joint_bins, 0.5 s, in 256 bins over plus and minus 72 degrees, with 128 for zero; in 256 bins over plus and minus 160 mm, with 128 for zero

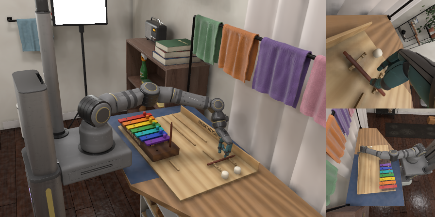R joints -17 86 -71 50 36 69 68, 581 -190 63, -15 0 -99, -1 -100 0, 14, tips 12 21 105, 12 58 106, 5 36 62. Torso joints 580. Base. Camera -250 -1035 838, 46 77 -44, 87 -49 4

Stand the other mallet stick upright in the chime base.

130 133 130 124 128 126 132 40 128 129 128 128 128 128 128 128 128 128 128 128 128
